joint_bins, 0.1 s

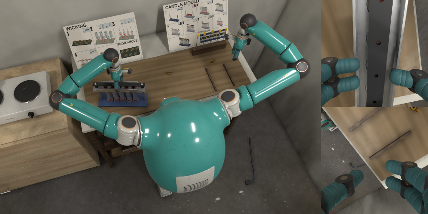R joints 86 111 -52 117 -63 100 -115, 328 -401 1123, 2 1 -100, 85 -53 1, 27, tips 0 -22 146, 12 21 147, -12 21 146. L joints 89 77 -57 122 -75 98 -130, 378 227 1040, -1 0 -100, -95 30 1, 32, tips 0 25 130, 12 -24 131, -12 -24 131. Torso joints 469. Base. Camera -417 200 2193, 46 -11 -88, -27 -96 -2

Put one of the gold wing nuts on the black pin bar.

128 128 128 128 128 128 128 54 128 128 128 128 128 128 128 128 128 130 128 129 127 131 130 128 64 128 128 128 128 128 128 128 128 128 128 128 128 128
